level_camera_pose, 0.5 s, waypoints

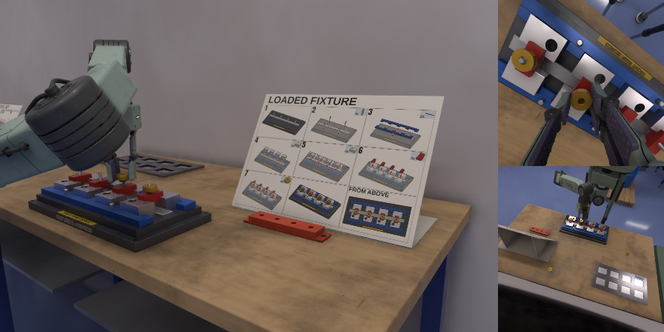R -281 196 838, 0 100 0, -100 0 6, 28. Base. Camera 1164, 0 22 98, 100 2 0
R430549460500600500400500506028 B500500500

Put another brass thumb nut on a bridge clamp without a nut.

R430551460500600500401500516000
